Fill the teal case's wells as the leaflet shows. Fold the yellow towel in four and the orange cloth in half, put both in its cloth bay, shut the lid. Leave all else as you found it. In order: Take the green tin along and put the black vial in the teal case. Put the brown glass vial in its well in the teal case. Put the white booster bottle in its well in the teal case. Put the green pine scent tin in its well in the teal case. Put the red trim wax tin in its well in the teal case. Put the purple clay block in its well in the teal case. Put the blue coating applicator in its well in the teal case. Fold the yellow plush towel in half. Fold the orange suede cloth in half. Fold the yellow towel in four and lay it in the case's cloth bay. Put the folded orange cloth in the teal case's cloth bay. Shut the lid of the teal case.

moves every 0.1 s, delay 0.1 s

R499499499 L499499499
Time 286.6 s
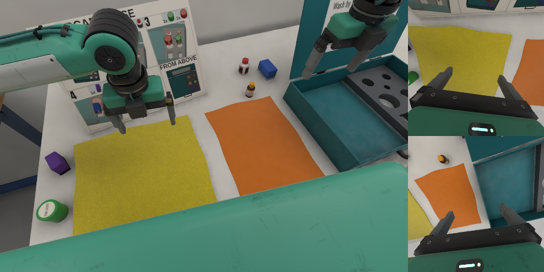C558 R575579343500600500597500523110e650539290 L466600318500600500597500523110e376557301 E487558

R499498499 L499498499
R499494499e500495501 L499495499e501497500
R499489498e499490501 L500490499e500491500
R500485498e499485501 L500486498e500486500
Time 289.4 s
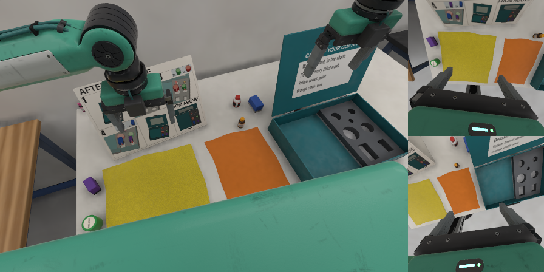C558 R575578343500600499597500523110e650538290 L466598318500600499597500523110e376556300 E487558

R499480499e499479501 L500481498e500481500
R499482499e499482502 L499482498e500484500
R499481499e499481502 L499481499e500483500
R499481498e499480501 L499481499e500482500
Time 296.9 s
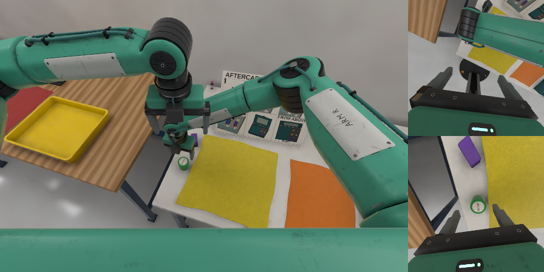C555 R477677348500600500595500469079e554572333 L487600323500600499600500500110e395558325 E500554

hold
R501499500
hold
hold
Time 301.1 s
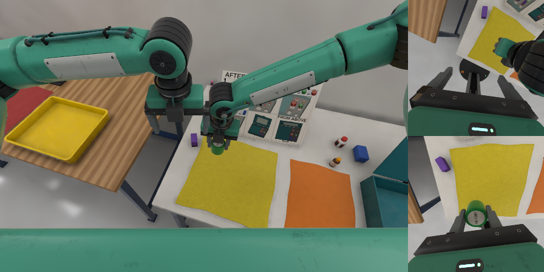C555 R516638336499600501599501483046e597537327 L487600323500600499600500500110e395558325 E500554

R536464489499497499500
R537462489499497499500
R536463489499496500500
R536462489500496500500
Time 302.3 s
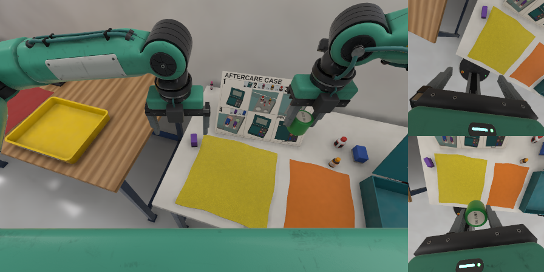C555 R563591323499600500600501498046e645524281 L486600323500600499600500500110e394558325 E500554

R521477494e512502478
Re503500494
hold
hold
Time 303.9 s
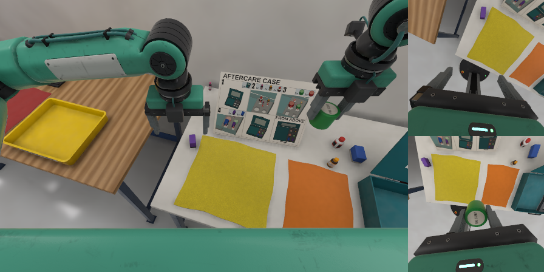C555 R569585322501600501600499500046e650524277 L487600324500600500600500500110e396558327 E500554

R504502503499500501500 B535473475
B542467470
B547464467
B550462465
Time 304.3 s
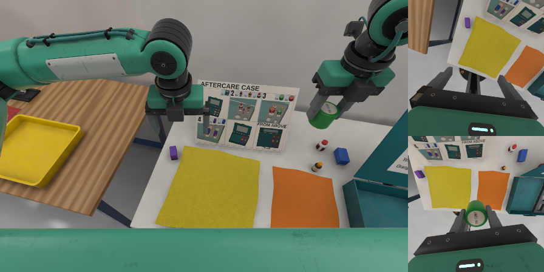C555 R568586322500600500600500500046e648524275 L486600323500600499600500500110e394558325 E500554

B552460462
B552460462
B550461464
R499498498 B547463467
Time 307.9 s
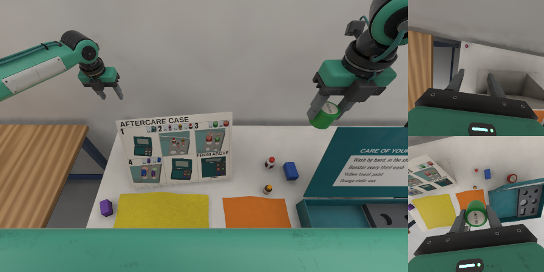C555 R568585322500600500600500500046e649524275 L410633389500599514600500500050e363570301 E500554

L469533527504500500500
L477540521503500500500
L484547515502500500500e514519509
L492551509502500500500e514520507
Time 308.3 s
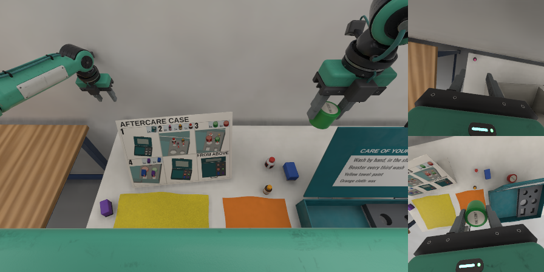C555 R568585322500600500600500500046e649524275 L398651399500599517600500500050e367577303 E500554

L498553504503500500500e515524508
L502555500e516527506
L503551499e517525505
L503532499
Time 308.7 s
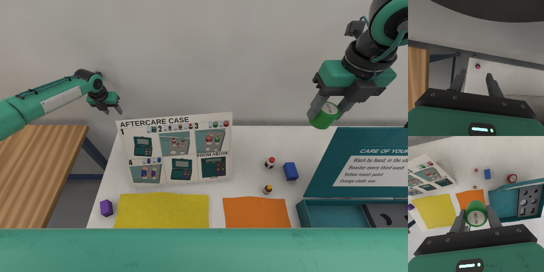C555 R568585322500600500600500500046e649524275 L397674400500598519600500500050e373587305 E500554

L502510499501500500500
hold
L501499498
hold
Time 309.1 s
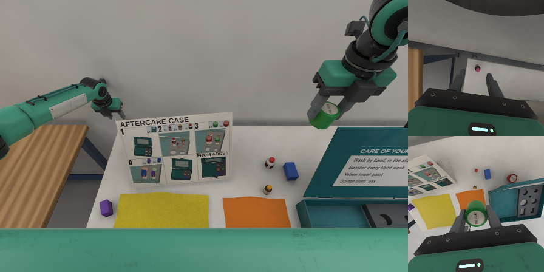C555 R568585322500600500600500500046e649524275 L398677400500598520600500500050e374588305 E500554

hold
hold
L501498499
L501498498
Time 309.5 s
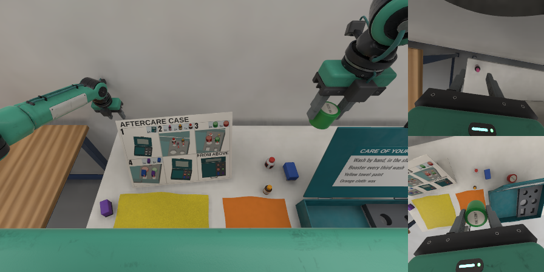C555 R568585322500600500600500500046e649524275 L398677400500598520600500500050e374588305 E500554

hold
hold
L500499499
L502507500
L506520501500499500500
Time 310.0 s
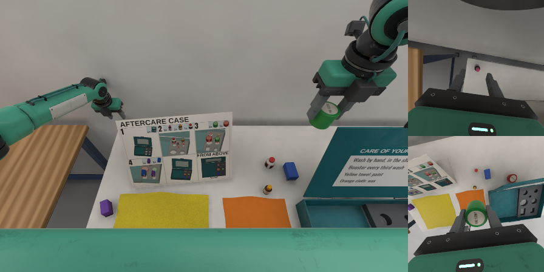C555 R568585322500600500600500500046e649524275 L398677400500598520600500500050e374589305 E500554

L507530501
L505532501
L501527499
L500516499501500500500
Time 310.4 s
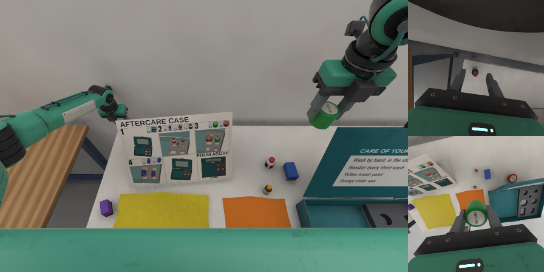C555 R568585322500600500600500500046e649524275 L400690400500598519600500501050e381596307 E500554

L500507498
L499501499
hold
hold
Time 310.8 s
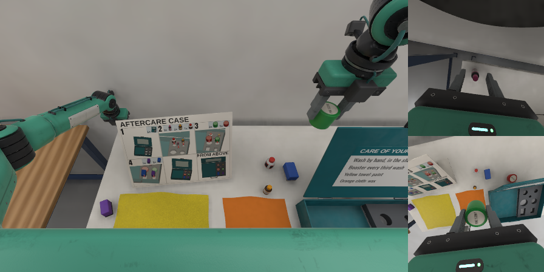C555 R568585322500600500600500500046e649524275 L400693401500598520600500501050e382598307 E500554

L501499499500500500461
hold
hold
hold
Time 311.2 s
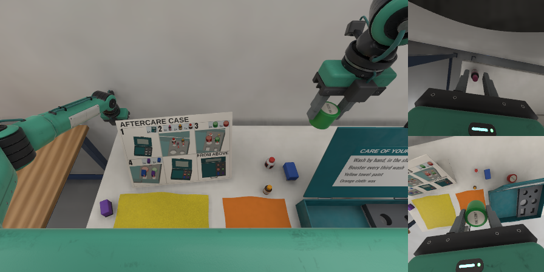C555 R568585322500600500600500500046e649524275 L400693401500598520600500501017e382598307 E500554

hold
hold
L500499498500500500493
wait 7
L499498499
hold
hold
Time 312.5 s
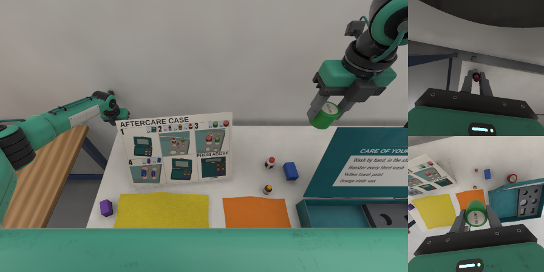C555 R568585322500600500600500500046e649524275 L400693400500598520600500501016e382597307 E500554

hold
L500476498e491486500
L500453498
L499442499
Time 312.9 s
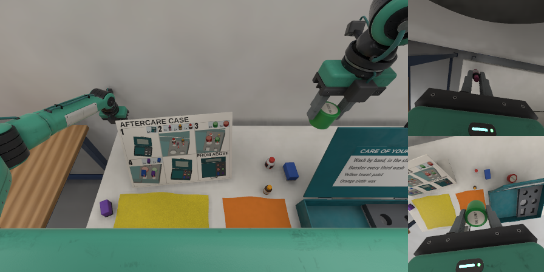C555 R568585322500600500600500500046e649524275 L400681400500598520600500501016e377592306 E500554

L500444498
L500444499
L500445499e489475500
L500445499e490474499
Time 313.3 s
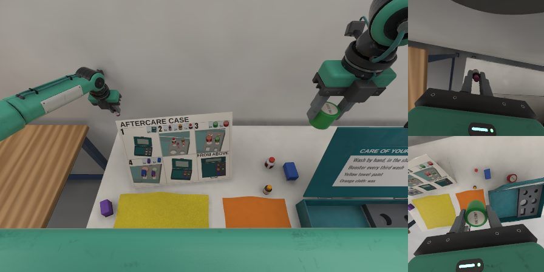C555 R568585322500600500600500500046e649524275 L400661400500598520600500501016e370581304 E500554

L501444498e491476498
L503446496e493479499
L505446494e494480499
L511449489e494482497
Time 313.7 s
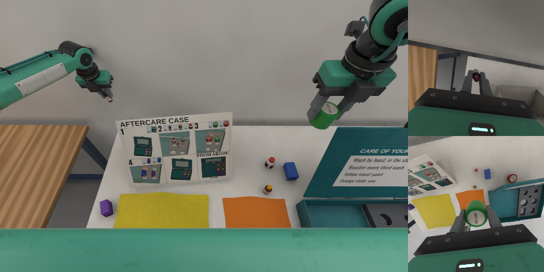C555 R568585322500600500600500500046e649524275 L401637399500598520600500501016e365571302 E500554

L518454482e493483495
L527464474
L534475468
L538485465
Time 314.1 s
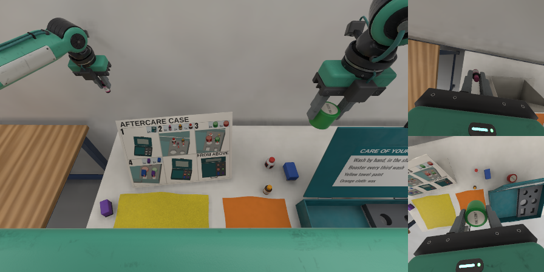C555 R568585322500600500600500500046e649524275 L412621390500598521600500501016e361566299 E500554

L540494464
L541499463
L541501462e503501503
L541501462500500500500e505500506
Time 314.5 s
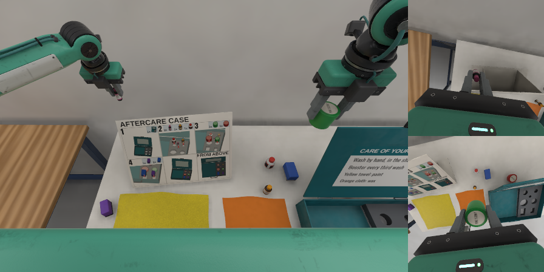C555 R568585322500600500600500500046e649524275 L429620374500598520600500501016e361566298 E500554

L540500463e508501509
L541500462e510504511
L541499463e512504513
L540500463e514504515
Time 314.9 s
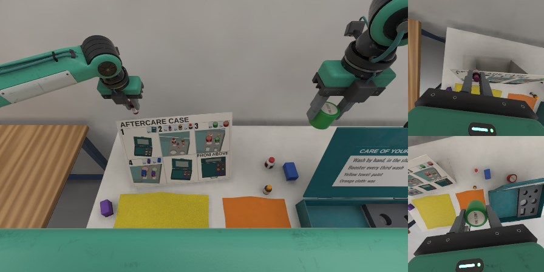C555 R568585322500600500600500500046e649524275 L446620358500598521600500501016e364567302 E500554

L539500464
L539500463
L540500462
L540500463
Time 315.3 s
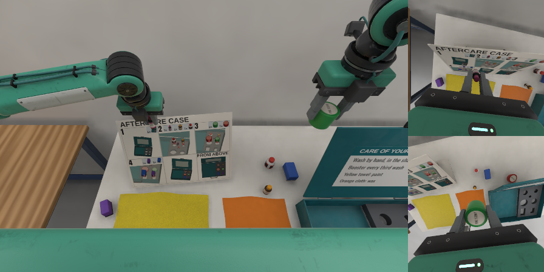C555 R568585322500600500600500500046e649524275 L463620343500598521600500501016e373569310 E500554

L540500463e531505524
L539500463e536505524
L539500463e540507524
L539502464e544509523
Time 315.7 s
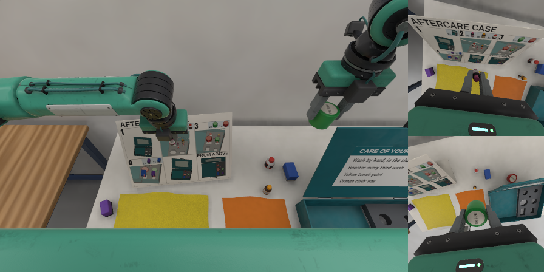C555 R568585322500600500600500500046e648524275 L481620327500598521600500501016e388572321 E500554

L539505464e547511521
L537512465500501500500e546513518
L534522468
L526534475
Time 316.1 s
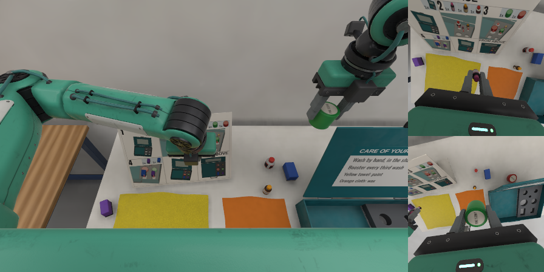C555 R568585322500600500600500500046e648524275 L497626313499598521600501500016e408577329 E500554

L518544482
L508550491
L501552496e499526491
L499552499e496524490
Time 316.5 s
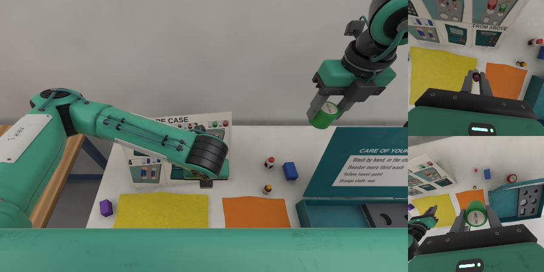C555 R568585322500600500600500500046e648524276 L502647308499598520600501500016e414590327 E500554

L499549499e496524489
L499531499e497515493
hold
L499499499
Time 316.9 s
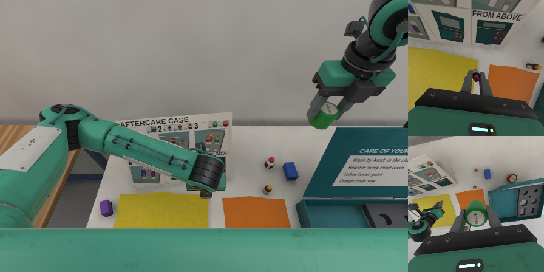C555 R568585322500600500600500500046e648524275 L502661308500598521600500500016e413597324 E500554

hold
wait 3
L498499500
hold
hold
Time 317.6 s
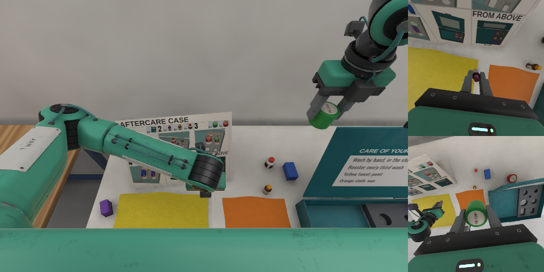C555 R568585322500600500600500500046e648524275 L502661309500598521600500500016e413597324 E500554

hold
B500499500
B499495500
B498488500
B497482500
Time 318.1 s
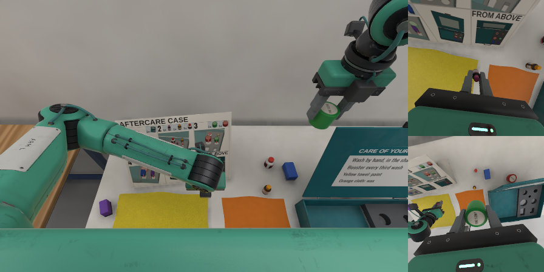C555 R568585322500600500600500500046e650524275 L502661309500598520600500500016e414597323 E500554

B497477500
B496471500
B494465500
B493460500
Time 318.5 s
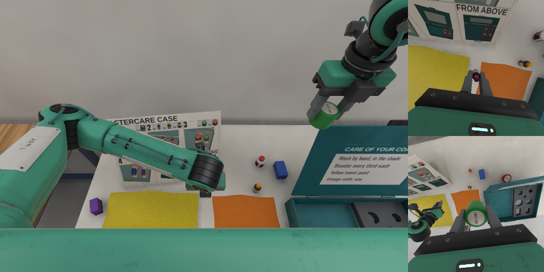C555 R568585322500600500600500500046e649524275 L502661308500598520600500500016e414597323 E500554

B493455500
B493450500
B492446500
B491442500
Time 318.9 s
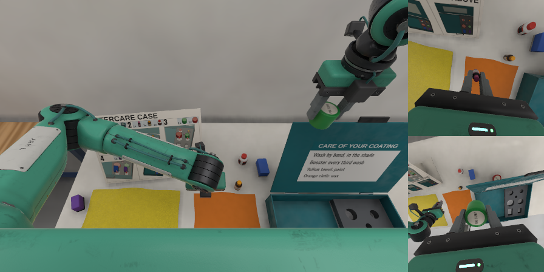C555 R568585322500600500600500500046e649524275 L502661309500598521600500500016e413597324 E500554

B490438500
B490437500
B489433499
B489431499
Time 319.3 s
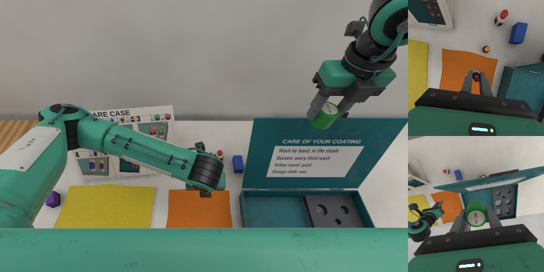C555 R568585322500600500600500500046e649524275 L502661309500598521600500500016e414597324 E500554

B489431500
B489430500
B489429500
B489429500
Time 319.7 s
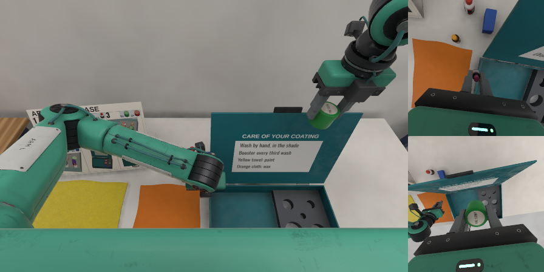C555 R568585322500600500600500500046e648524275 L502661309500598521600500500016e413597324 E500554

B489429500
B489431500
B489432500
B490435500
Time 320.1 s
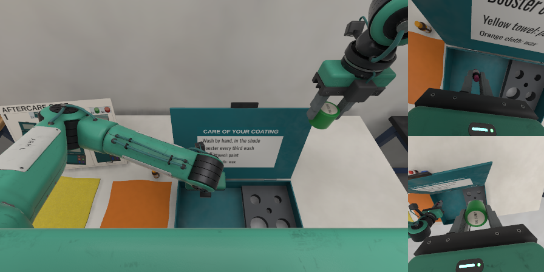C555 R568585322499600500600501500046e648524276 L501661309500598521600500500016e412597324 E500554

B490436500
B490440500
B491444500
B492447500
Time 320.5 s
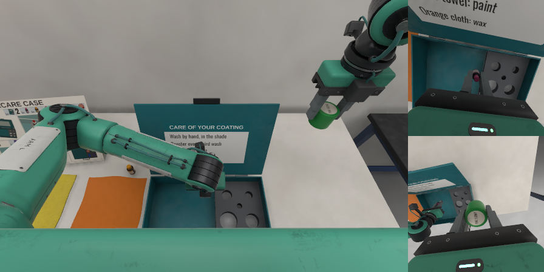C555 R568585322500600500600500500046e648524276 L501661309500598521600500500016e412597324 E500554

B493452500
B493457500
B494462500
B495467500
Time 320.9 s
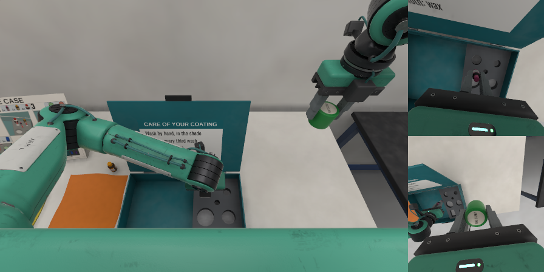C555 R568585322499600500600501500046e647524276 L501661309500598520600500500016e412597323 E500554

B496473500
B496479500
B497485500
B499491500
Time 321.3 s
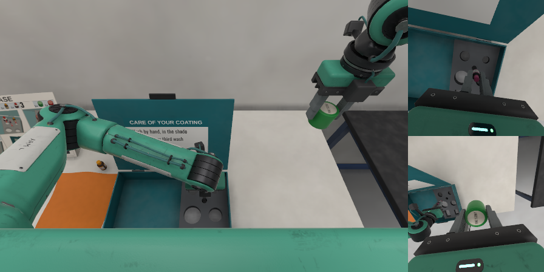C555 R568585322499600500600501500046e647524276 L501661309500598521600500500016e412597324 E500554

hold
hold
hold
hold
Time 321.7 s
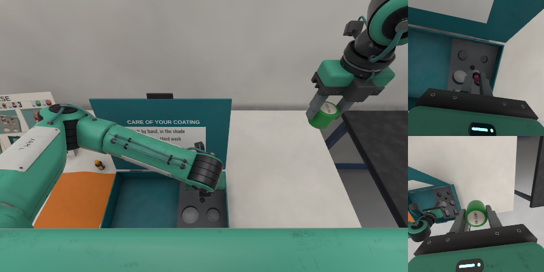C555 R568585322500600500600500500046e648524276 L501661309500598520600500500016e413597323 E500554

hold
hold
hold
hold
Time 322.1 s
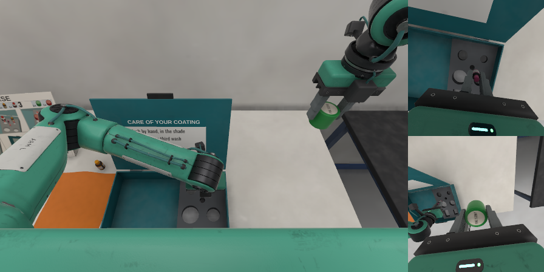C555 R568585322500600500600500500046e648524276 L501661309500598521600500500016e413597324 E500554

L497502499
L492515498
L487528497499500499500
L488532497
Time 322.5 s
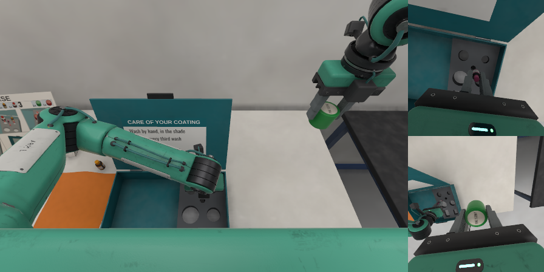C555 R568585322500600500600500500046e648524275 L499667308500598520600500500016e410599321 E500554

L494528498e496510493
L498526499e501509495
L500524500e502510495
L499515499
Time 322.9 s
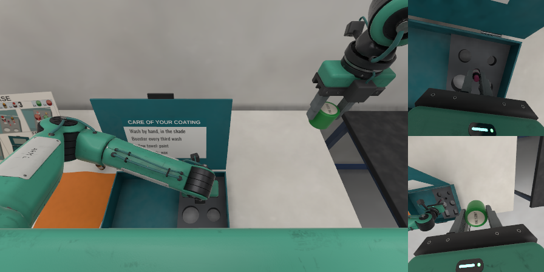C555 R568585322500600500600500500046e648524275 L498679308500598519600500500016e409604318 E500554

hold
hold
hold
L499500499
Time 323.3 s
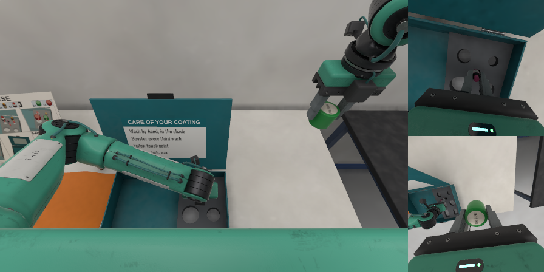C555 R568585322500600500600500500046e648524276 L498680308501598520600499500016e409605318 E500554

L500501497
L502501495
L502501495
L502502495
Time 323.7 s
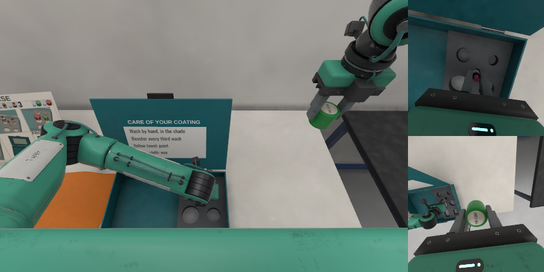C555 R568585322500600500600500500046e648524275 L498681307500598520600500500016e410606318 E500554

L502502494
L501503495
L500504497
L499505499
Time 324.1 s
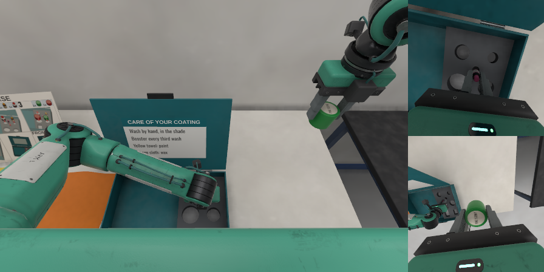C555 R568585322500600500600500500046e648524276 L499683305500598520600500500016e411607317 E500554

L499505499
L499505499
L499505499
L499499499
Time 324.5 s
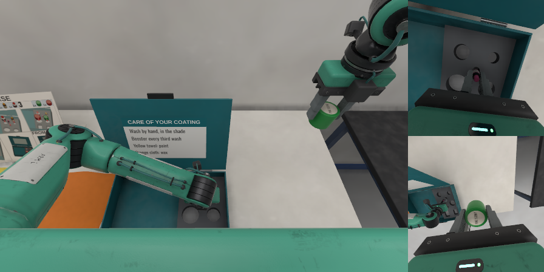C555 R568585322500600500600500500046e648524276 L499684306500598520600500500016e411608317 E500554

hold
hold
hold
hold
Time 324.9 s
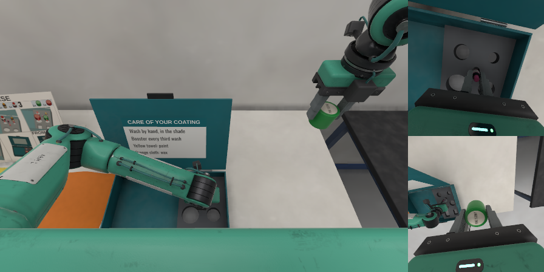C555 R568585322500600500600500500046e648524275 L499684305500598520600500500016e411608316 E500554

hold
hold
L500497499
L500496500501500501500
L499497502
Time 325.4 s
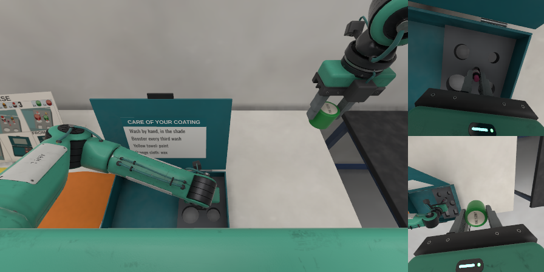C555 R568585322500600500600500500046e648524276 L499683305500598520600500500016e411608317 E500554

L499500503500500500500
L499502502
L499504500
L499505499
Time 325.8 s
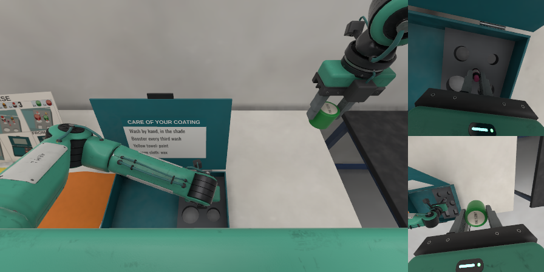C555 R568585322500600500600500500046e648524276 L499684307500598520600500500016e411608317 E500554

L499505499
L499505499
L499505499
L499505499
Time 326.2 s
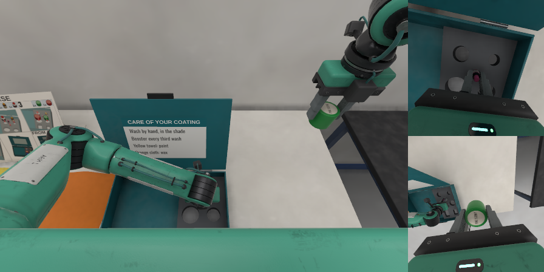C555 R568585322500600500600500500046e648524276 L499686307500598520600500500016e411609316 E500554

L500505499
L500505499
L499503499
hold
